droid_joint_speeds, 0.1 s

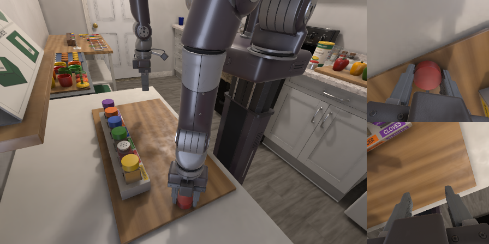R joints 7 22 51 111 0 -4 8, 297 -216 162, 0 0 -100, -26 -96 0, 59. L joints 18 52 51 77 33 0 4, 352 284 30, 0 0 -100, 82 -57 0, 46. Torso joints 875. Base. Camera 525 525 495, -43 -71 -57, -88 47 7

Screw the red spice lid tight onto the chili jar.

[0.00, 0.00, 0.00, 0.01, 0.00, -0.01, 0.00, 0.37, 0.03, -0.34, 0.65, -0.45, -0.01, 0.09, -0.02, 0.57, 0.000, 0.000, 0.000, 0.00]
